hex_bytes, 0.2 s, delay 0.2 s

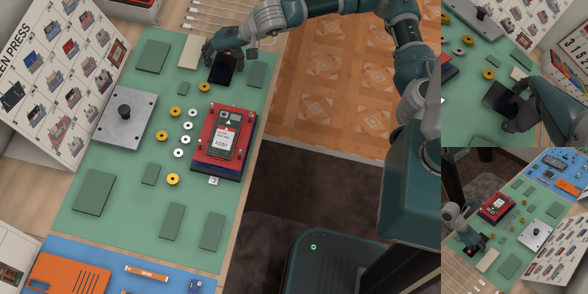R 33 1036 853, 0 100 1, -97 -1 26, 75, tips 15 2 124, 24 91 126, 6 91 125, -10 40 66, -21 39 60. Base. Camera 1051, 2 87 49, 100 -2 0

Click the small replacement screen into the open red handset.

8018017FD80080080056B80281D8007FF7E58008017F37FF800800800800800800800800800
